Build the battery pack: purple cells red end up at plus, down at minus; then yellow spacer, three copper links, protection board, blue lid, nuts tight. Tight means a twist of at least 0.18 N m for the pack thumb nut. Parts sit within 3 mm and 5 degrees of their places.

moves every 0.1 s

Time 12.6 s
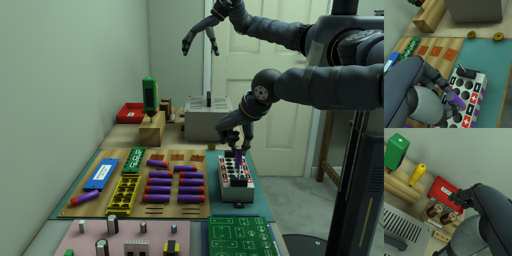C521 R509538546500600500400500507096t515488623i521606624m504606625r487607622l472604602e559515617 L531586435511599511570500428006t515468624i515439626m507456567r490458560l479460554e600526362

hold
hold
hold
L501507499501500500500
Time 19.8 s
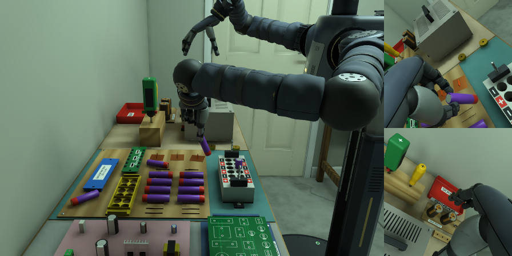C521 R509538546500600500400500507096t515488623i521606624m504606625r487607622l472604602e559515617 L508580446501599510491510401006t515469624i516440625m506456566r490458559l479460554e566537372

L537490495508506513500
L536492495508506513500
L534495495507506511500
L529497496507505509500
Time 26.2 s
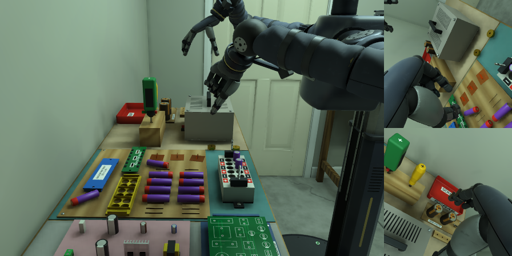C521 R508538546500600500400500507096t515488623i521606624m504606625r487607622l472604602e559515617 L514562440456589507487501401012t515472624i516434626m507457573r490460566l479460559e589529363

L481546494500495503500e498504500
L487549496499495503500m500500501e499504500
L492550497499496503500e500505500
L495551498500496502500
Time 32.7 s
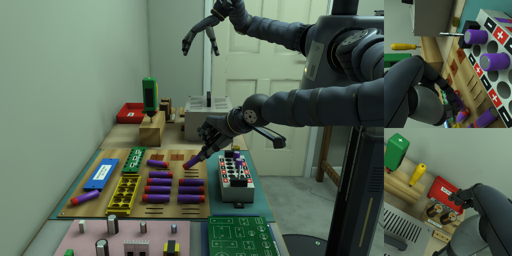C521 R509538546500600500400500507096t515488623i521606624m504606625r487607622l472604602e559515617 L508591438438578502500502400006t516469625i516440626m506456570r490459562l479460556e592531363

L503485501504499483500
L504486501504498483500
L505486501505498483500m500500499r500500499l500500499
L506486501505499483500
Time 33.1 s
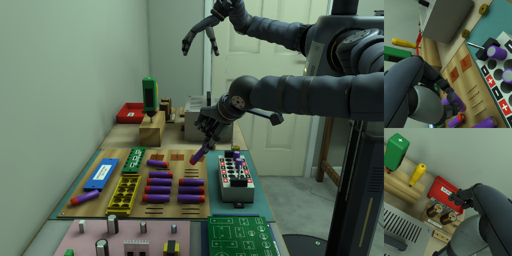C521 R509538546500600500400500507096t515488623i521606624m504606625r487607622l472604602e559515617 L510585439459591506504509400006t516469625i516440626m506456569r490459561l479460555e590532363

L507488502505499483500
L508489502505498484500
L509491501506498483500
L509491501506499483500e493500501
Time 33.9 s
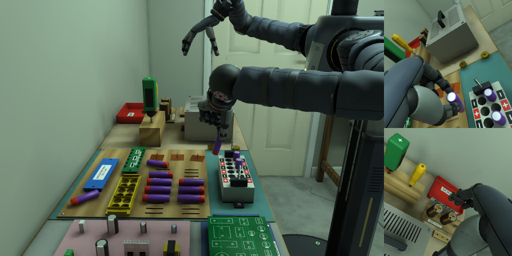C521 R509538546500600500400500507096t515488623i521606624m504606625r487607622l472604602e559515617 L520577441506597523516521404006t516469625i516440626m506456569r490459561l479460555e584533364

L511497501507499484500
L510498501506499485500
L509500502505499487500
L507500501504499491500
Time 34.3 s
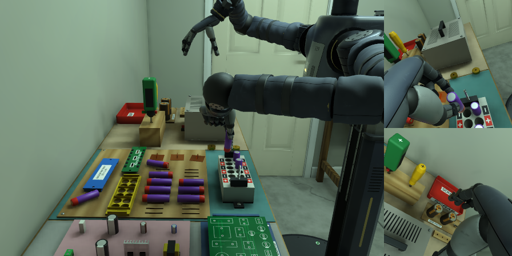C521 R509538546500600500400500507096t515488623i521606624m504606625r487607622l472604602e559515617 L525576442526591532523526406006t515469625i516440626m506456569r490459561l479460555e583534365

L505500500503500495500
hold
hold
hold
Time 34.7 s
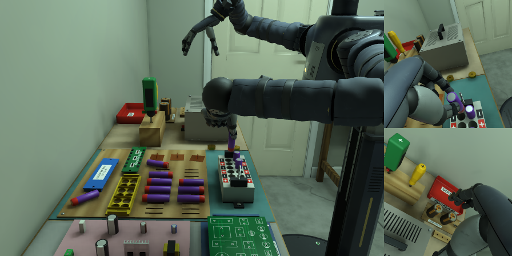C521 R509538546500600500400500507096t515488623i521606624m504606625r487607622l472604602e559515617 L526576442530589534524528407006t515469625i516440626m506456569r490459561l479460555e583534365

L498501501500498500500
L496502501500497501500
L497505500
L499507501
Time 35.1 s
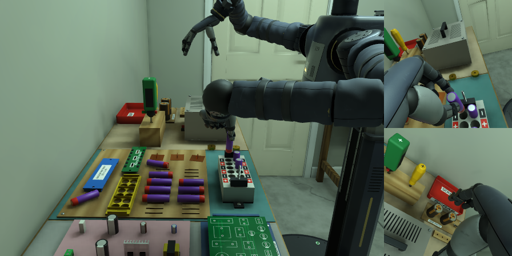C521 R509538546500600500400500507096t515488623i521606624m504606625r487607622l472604602e559515617 L525578442529589535526528408006t515469625i516440626m506456569r490459561l479460555e583534365

L500509502
L500510503
L500511504
L501511503
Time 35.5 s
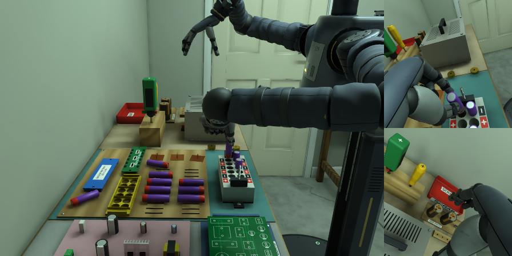C521 R509538546500600500400500507096t515488623i521606624m504606625r487607622l472604602e559515617 L525582443529589535526528407006t515469625i516440626m506456569r490459561l479460555e582536365

L500508501
L500505499
L500503497499500500500
L500501497498500500500
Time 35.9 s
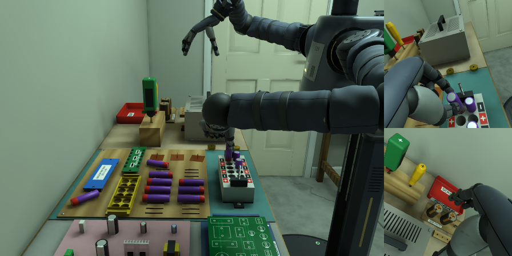C521 R509538546500600500400500507096t515488623i521606624m504606625r487607622l472604602e559515617 L525585443529589534526527407006t515469625i516440626m506456569r490459561l479460555e582536365

L500501499497500500500
L500501502495500500500t501493498i500506498
L501501505493500500500
L500501506491500501500
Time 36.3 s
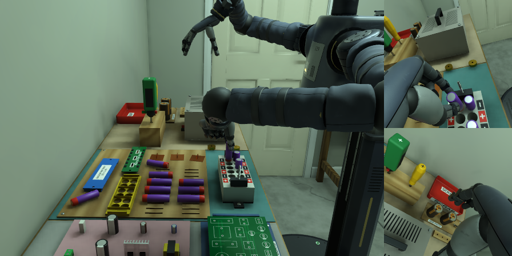C521 R509538546500600500400500507096t515488623i521606624m504606625r487607622l472604602e559515617 L525585443529592527526519405006t516469625i515440626m506456569r490459561l479460555e581536366

L500502508489500501500
L500503509489500501500
L500502506492500500500
L500501502497500500500
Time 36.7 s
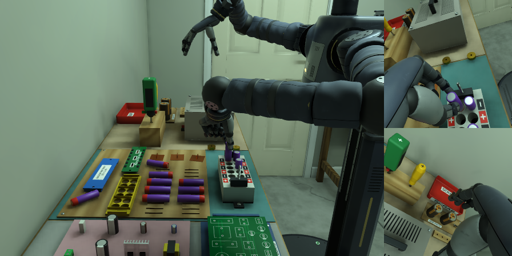C521 R509538546500600500400500507096t515488623i521606624m504606625r487607622l472604602e559515617 L525586446528595514526507404006t516469625i515440626m506456569r490459561l479460555e577537367

hold
hold
hold
hold
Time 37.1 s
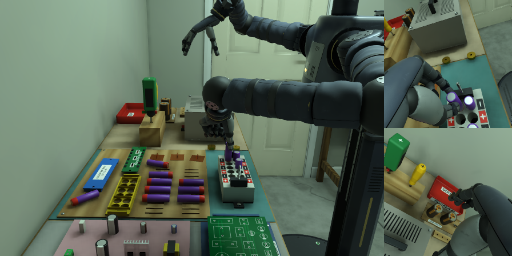C521 R509538545500600500400500507096t515488623i521606624m504606625r487607622l472604602e559515617 L525587446528595514526507404006t516469625i515440626m506456569r490459561l479460555e577537367

L500505501499500500500
L501510502498500500500
L501512502498500500500
L500511501t501495499i501505499e497499501
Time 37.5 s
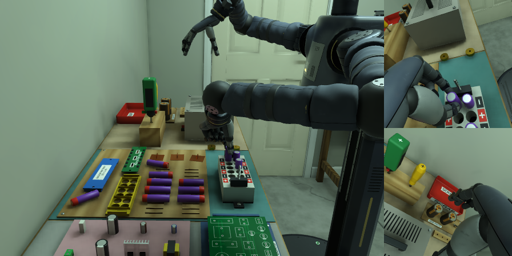C521 R509538546500600500400500507096t515488623i521606624m504606625r487607622l472604602e559515617 L525591446528595512526505403006t516469625i515440626m506456569r490459561l479460555e576538368

Lt500498500i500502500
L500501500t500501500i500499500
Lt500502500i500498500
Lt500503499i500497499
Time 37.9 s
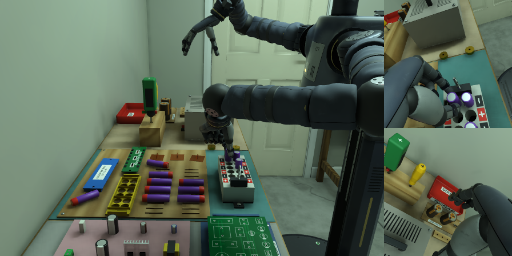C521 R509538546500600500400500507096t515488623i521606624m504606625r487607622l472604602e559515617 L525592446528595512526505403009t516471625i516438626m506456569r490459561l479460555e576537368

Lt500504500i499495500
Lt500503500i499494500m500500502r500500502l500500502
Lt500501500i500496500m500501503l500501502
Lt500499500i500499499m500501503r500500503l500501503
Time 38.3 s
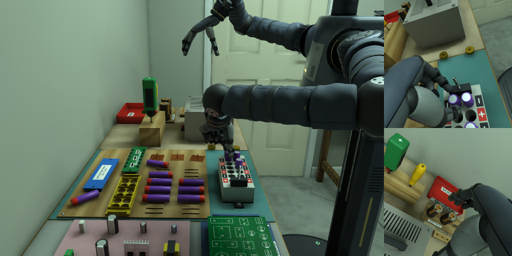C521 R509538546500600500400500507096t515488623i521606624m504606625r487607622l472604602e559515617 L525592446528595512526505403013t515473625i515434626m506457572r490459563l479461557e576537368

Lm500500502
Lm500500502r500500502
Lr500500502l500500502
L500498500m500500502
L500494500
L498489498
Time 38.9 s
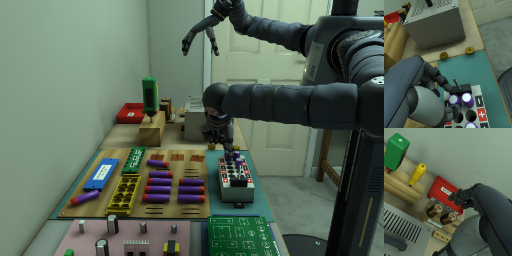C521 R509538546500600500400500507096t515488623i521606624m504606625r487607622l472604602e559515617 L525591446528595512526505403012t516473625i515434625m506457574r490459565l478461560e576537368

L489488488499502500500
L479490476499505500500
L472496468499507500500
L468502464499507500500
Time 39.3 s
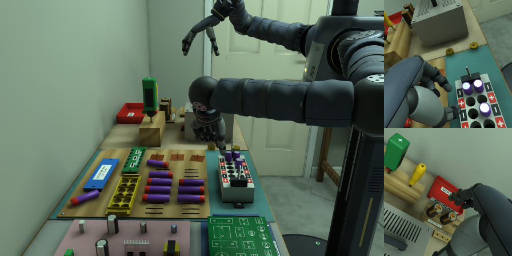C521 R509538546500600500400500507096t515488623i521606624m504606625r487607622l472604602e559515617 L517587437528595509520504402012t516473625i515434625m506457574r490459565l478461560e573537369

L467506463498507500500
L468509463498507501500
L469511464498507501500
L470513465498507501500
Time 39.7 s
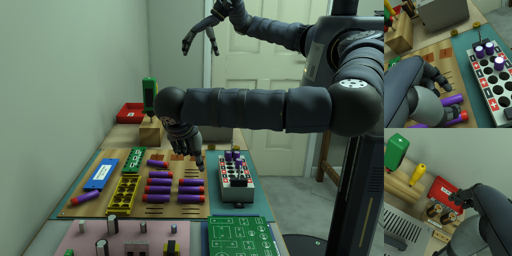C521 R509538546500600500400500507096t515488623i521606624m504606625r487607622l472604602e559515617 L504590421528596505510502401012t516473625i515434625m506457574r490459565l478461560e564540374

L473516469498506501500e474504518
L478517475498505501500t500499500e477503517
L486515484498504501500i500501500
L494512493
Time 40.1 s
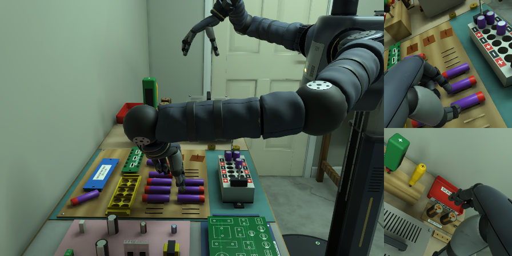C521 R509538546500600500400500507096t515488623i521606624m504606625r487607622l472604602e559515617 L495596410528596501503501400012t516472625i515434625m506457574r490459565l478461560e555542381

L498507498
L500503499500501500500
hold
hold
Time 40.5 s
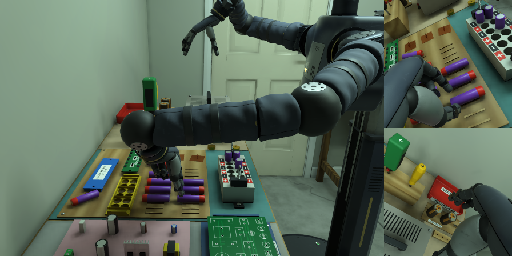C521 R509538546500600500400500507096t515488623i521606624m504606625r487607622l472604602e559515617 L494599409528596501501500400011t516472625i515434625m506457574r490459565l478461560e554543382

L500506501499501500500
L500513501499502500500
L500515500
L500513500
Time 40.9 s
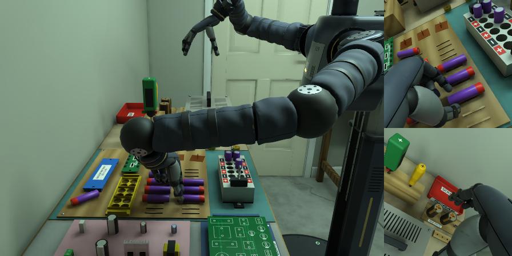C521 R509538546500600500400500507096t515488623i521606624m504606625r487607622l472604602e559515617 L494603409528596499499499400011t516472625i515434625m506457574r490459565l478461560e553544383

L500509500
L500506500
hold
hold
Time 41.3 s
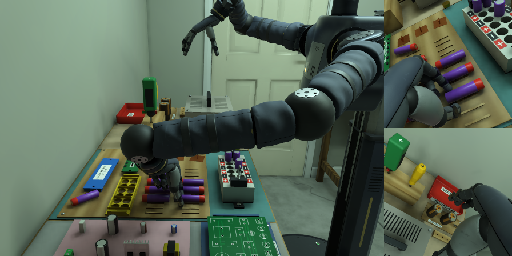C521 R509538546500600500400500507096t515488623i521606624m504606625r487607622l472604602e559515617 L493606409528596499499499400011t516472625i515434625m506457574r490459565l478461560e552546384

Lt499496500i500504500
Lt499495500
Lt499495500i500505500
Lt500494500i499500500
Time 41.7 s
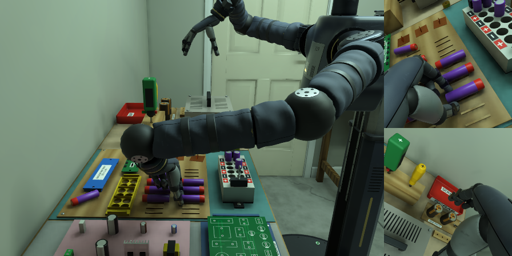C521 R509538546500600500400500507096t515488623i521606624m504606625r487607622l472604602e559515617 L493606409528596499499499400006t515468625i515437626m506457574r490459565l478461560e552546384

Lt500494500i500499500
Lt500497499i501504499
Lt500494497i501510497m500500498r500500499l501499498
Lt501493497i502513497m500500497r500500497
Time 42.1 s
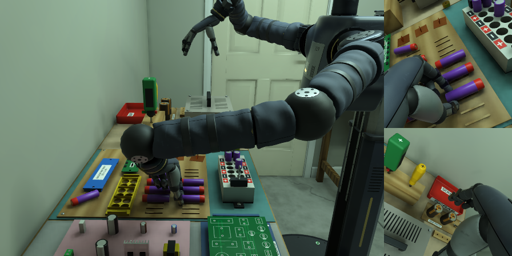C521 R509538546500600500400500507096t515488623i521606624m504606625r487607622l472604602e559515617 L493606409528596499499499400004t515466624i515437625m506457574r490459565l479461559e552546384

Li501511497m500500497l501499497
L500498500t500493498i501508498m500500497r500500497
L500496500t500495499i501505499m500500497r499500497l500500498
L500496500t500496499m500500497l500500498
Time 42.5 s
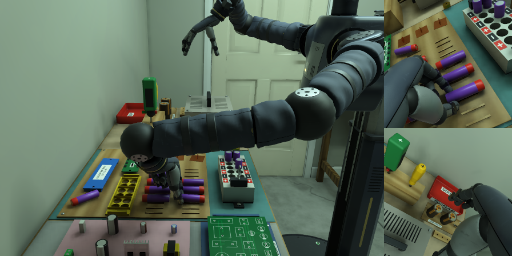C521 R509538546500600500400500507096t515488623i521606624m504606625r487607622l472604602e559515617 L493605409528596499499499400005t515467624i516438626m506457570r490459561l479460556e552545384

Lm500500497r500499498
Lr500499499
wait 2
L500499500
L501498500
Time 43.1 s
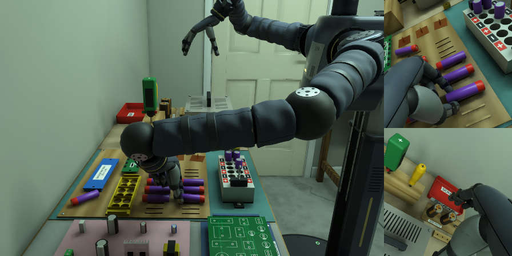C521 R509538546500600500400500507096t515488623i521606624m504606625r487607622l472604602e559515617 L493605409528596499499499400005t515467625i516438626m506457567r490459560l479460555e552545384

L501493500500500495500
L502488500500499489500i500504499m500500501r500500501
L503486501500499487500
L504486500500499487500t501496499i500503499l500500501
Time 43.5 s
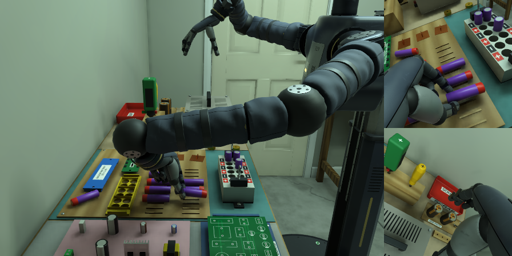C521 R509538546500600500400500507096t515488623i521606624m504606625r487607622l472604602e559515617 L495601409539592500500500400005t515467625i515438626m506457568r490459561l479460555e549545387

L507486500500499487500m500500501r500500501
L509487500500499487500t500497499m500500502
L506492500500500492500
Lr500500501l501500501
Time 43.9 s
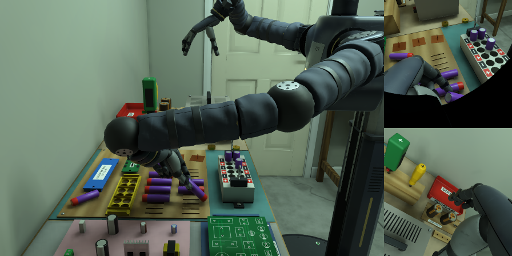C521 R509538546500600500400500507096t515488623i521606624m504606625r487607622l472604602e559515617 L498595409554584500501500400005t515467624i515437626m507457570r490459561l478460556e545544391

hold
hold
L501492500500499501500t501495499i501505499
L503483501500498503500m500500499r500500499l500500499e510490486
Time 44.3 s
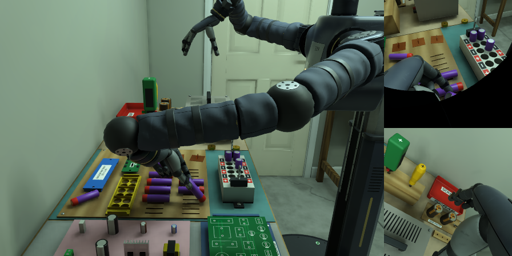C521 R509538546500600500400500507096t515488623i521606624m504606625r487607622l472604602e559515617 L498595409554584500501500400005t515467624i515438626m507457570r490459562l479460557e546544390

L509476503500496508500e526485471
L518472506500494513500
L527472509500493515500
L534475512500492516500
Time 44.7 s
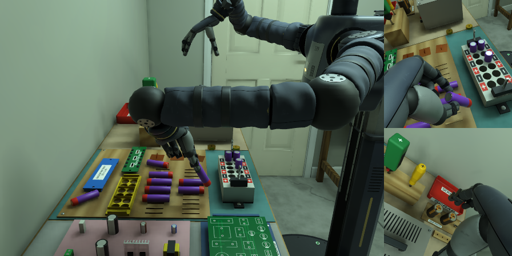C521 R509538546500600500400500507096t515488623i521606624m504606625r487607622l472604602e559515617 L504584412539592503509500400005t515467624i516438626m507457569r490459561l479460556e561537375

L539480515500492517500t501495499m500500499r500500499l500500499
L541484517499492517500t501494498i500506498
L539489517499492515500t501493498i501507498m500499498r500500498l500499499
L534493515499493513500m500499498l500499499
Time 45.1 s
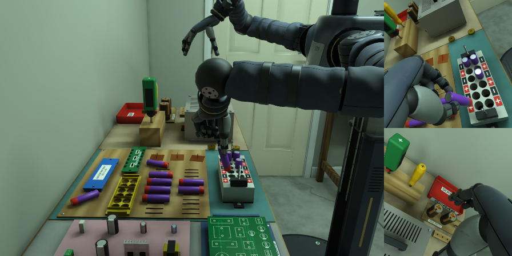C521 R509538546500600500400500507096t515488623i521606624m504606625r487607622l472604602e559515617 L520577419515599505520501402005t516467624i515438626m507456568r490459560l478460555e587530364

L526497511499495510500i501507498r500499498l500499499
L516499507500497507500i500506498m500500498
L508500504500498503500t500495499i500505499m500500499
Lm500500501r500500501
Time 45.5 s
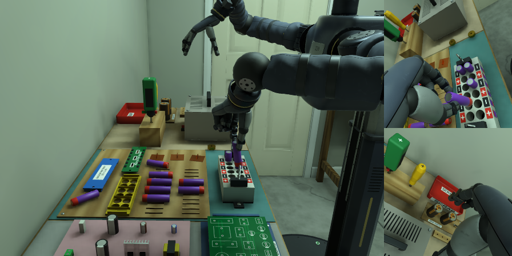C521 R509538546500600500400500507096t515488623i521606624m504606625r487607622l472604602e559515617 L527576422504600504525503403005t516467624i515438625m507456566r490458559l478459554e599526362

hold
Ll501501501
hold
L500500499502500497500
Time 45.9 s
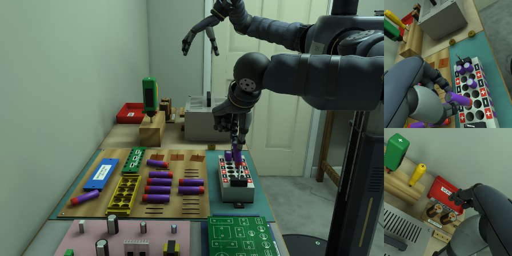C521 R509538546500600500400500507096t515488623i521606624m504606625r487607622l472604602e559515617 L528576422504600504525503403005t515467624i515438626m507456567r490458560l479460554e599526362

L499501499503500492500
L499504499503501492500
L500507500
L502509501500500499500
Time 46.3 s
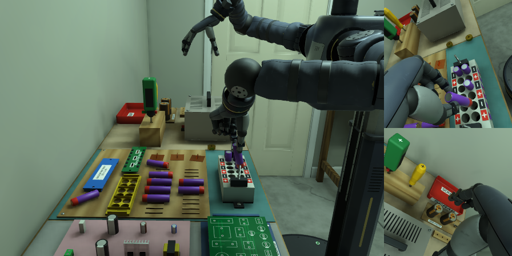C521 R508538546500600500400500507096t515488623i521606624m504606625r487607622l472604602e559515617 L528578422513599508525504403005t515467624i515438626m507456567r490458560l479460555e596527362

L503510501
L504511501
L503511501
L501509500
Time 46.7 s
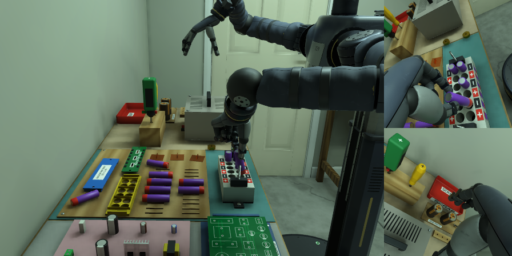C521 R509538546500600500400500507096t515488623i521606624m504606625r487607622l472604602e559515617 L529582422513599507525504403005t515467624i515438626m507456567r490458560l479460555e596527362

L499506500
L498503500500500501500
L498501500
L499501499499500503500
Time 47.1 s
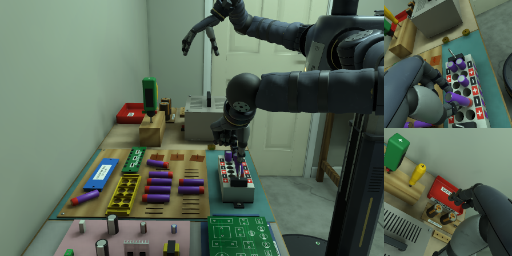C521 R509538546500600500400500507096t515488623i521606624m504606625r487607622l472604602e559515617 L528584422512599507525504403005t515467624i515438626m507456567r490458560l479460555e596528362

L501501500499500505500
L504501501498500507500
L506501501498500509500
L508502502498500511500
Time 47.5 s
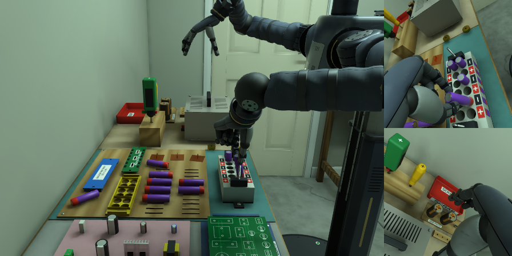C521 R509538546500600500400500507096t515488623i521606624m504606625r487607622l472604602e559515617 L529585422502600505525504403005t515467624i515438626m507456567r490458560l479460555e600526362

L509504502497500512500
L507504502497500509500
L503502501499500504500
L500500500
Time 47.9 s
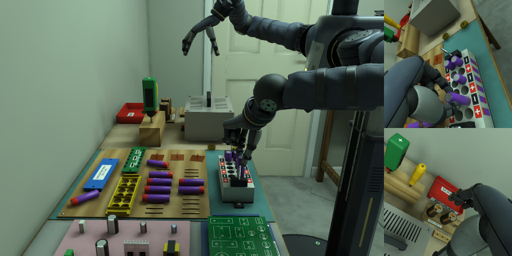C521 R509538546500600500400500507096t515488623i521606624m504606625r487607622l472604602e559515617 L531587423490599501524504403005t515467624i515438626m507456567r490458560l479460555e606523361

hold
hold
L501504500500500501500
L502511501499500503500
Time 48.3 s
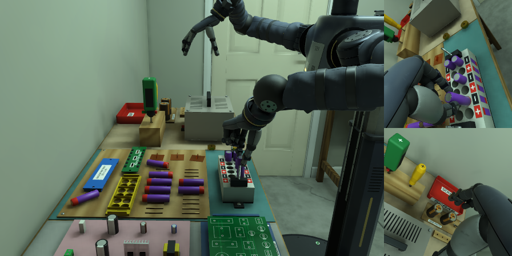C521 R509538546500600500400500507096t515488623i521606624m504606625r487607622l472604602e559515617 L531587423489599502524504403005t515467624i515438626m507456567r490458560l479460555e607522361

L502516501
L502517500t501496499r500501501
L500512500t500498499i500502499r500500501
L500504500t500501500i500499500r500499500
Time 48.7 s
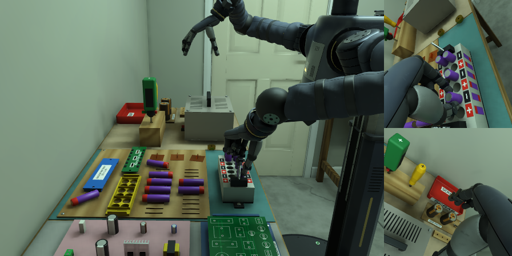C521 R509538546500600500400500507096t515488623i521606624m504606625r487607622l472604602e559515617 L532594423487599501524504403006t516467624i515438626m507456567r490459560l479460555e606523361

Lt500502500i500498500r500499499
Lt500503500i500497500
Lt500504500i500496500
Lm500500501r500501501l500500501
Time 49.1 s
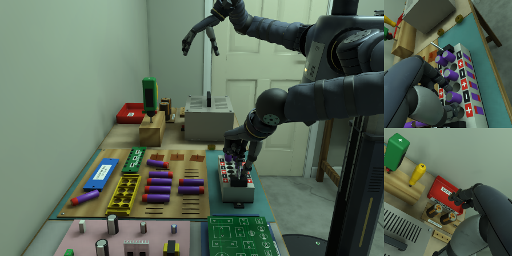C521 R509538546500600500400500507096t515488623i521606624m504606625r487607622l472604602e559515617 L532594423487599501524504403010t515470624i515435626m507455567r491458560l479460555e606523361

Li500499500m500500502r500501503l500500502
Lr500502503l500500503
Lm500500502r500502503l500500502
Lm500500502r500501503l500500502
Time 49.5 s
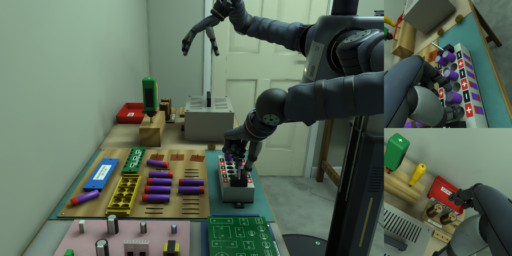C521 R509538546500600500400500507096t515488623i521606624m504606625r487607622l472604602e559515617 L532594423487599501524504403013t515472624i515433626m507456569r491460563l479460557e606523361

L500495500
L500490500m499500502
L493485503500501501500m499500502r499500501l500501501
L482482507499502503500m500500502
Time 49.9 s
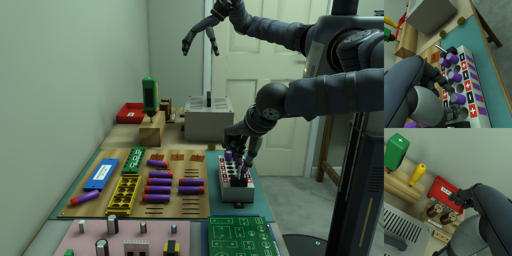C521 R509538546500600500400500507096t515488623i521606624m504606625r487607622l472604602e559515617 L531590424487599501523504403013t515472624i515433626m506456572r490460565l479460559e606523361

L468488511498504506500m500500502
L457498515497506507500
L452505517497507508500
L451508517498507509500m500500501e455518509
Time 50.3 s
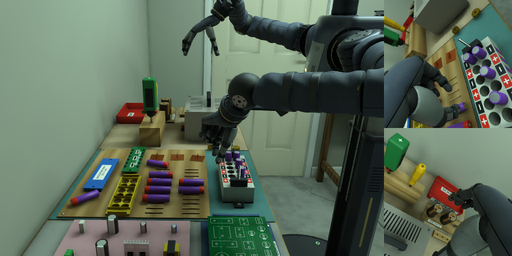C521 R509538546500600500400500507096t515488623i521606624m504606625r487607622l472604602e559515617 L514588429477597499515502401013t515472624i515433626m506456573r490460566l478461559e591530363

L452510516498507509500
L454512516498507509500
L459516515498506509500
L464518513499505508500i500501500
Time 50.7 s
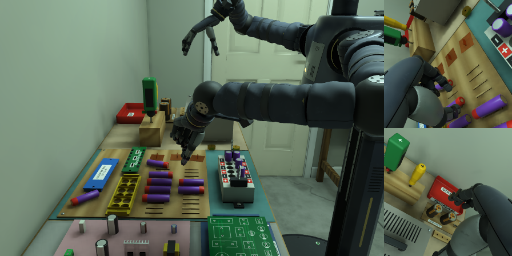C521 R509538546500600500400500507096t515488623i521606624m504606625r487607622l472604602e559515617 L495592435467594499506501400013t515472624i515433626m506456574r490460566l478461559e573537369

L476517508499504506500
L489514504499502504500
L497508501500501502500
hold
